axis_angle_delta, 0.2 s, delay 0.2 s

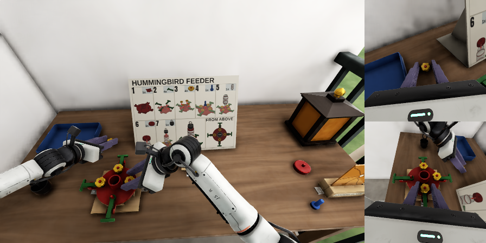R 419 149 831, 13 69 -71, 98 -18 0, 40. L 634 276 782, 77 -29 -57, -35 -93 0, 43. Base. Head -4 44. Camera 152 -6 1340, 72 -5 -69, -7 -100 0

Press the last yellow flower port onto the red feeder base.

right position: -0.2 -1.0 1.4; rotation: 0.75 0.01 -0.66 0.4
left position: 0.2 -0.1 -0.4; rotation: 0.58 -0.46 0.67 0.1; gripper: 0.0
base: 0.0 0.0 0.0
head: 0.1 0.0
